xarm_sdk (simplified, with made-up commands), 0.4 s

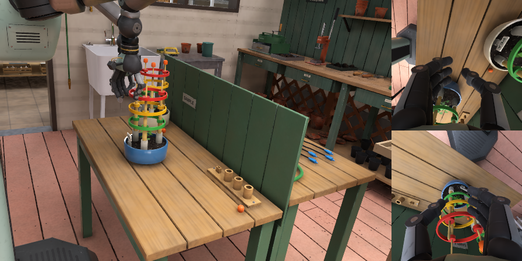R 358 -60 1026, 2 7 -100, -55 83 5, 44, tips 0 -32 145, 23 29 147, 0 30 147, -23 29 147. L 449 279 924, -3 1 -100, 97 23 -3, 17, tips 0 18 145, 23 -17 146, 0 -17 147, -23 -17 146. Base. Camera -14 -1138 1363, 49 79 -38, 87 -49 10
right.set_servo_cartesian([357.9, -59.8, 1026.0, 177.3, 2.8, -146.7])
right.set_gripper_position(297)
right.move_thumb(0.0, -31.7, 144.9)
right.move_index(23.0, 29.1, 146.7)
right.move_middle(0.0, 30.1, 146.7)
right.move_ring(-23.0, 28.8, 146.7)
left.set_servo_cartesian([449.0, 279.1, 924.0, -178.4, -0.8, 103.3])
left.set_gripper_position(118)
left.move_thumb(0.0, 18.4, 144.9)
left.move_index(23.0, -16.8, 146.5)
left.move_middle(0.0, -16.8, 147.2)
left.move_ring(-23.0, -16.7, 146.3)
base.move(0.0, 0.0, 0.0)

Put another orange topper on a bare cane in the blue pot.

right.set_servo_cartesian([369.8, -147.0, 977.9, 175.2, 3.7, -159.1])
right.set_gripper_position(213)
right.move_thumb(0.0, -22.2, 143.1)
right.move_index(23.0, 24.0, 145.2)
right.move_middle(0.0, 24.3, 145.3)
right.move_ring(-23.0, 23.3, 145.2)
left.set_servo_cartesian([448.9, 279.0, 923.8, -178.4, -0.9, 103.3])
left.set_gripper_position(122)
left.move_index(23.0, -16.9, 146.4)
left.move_middle(0.0, -16.2, 147.1)
left.move_ring(-23.0, -16.4, 146.4)
base.move(0.0, -0.1, 0.0)
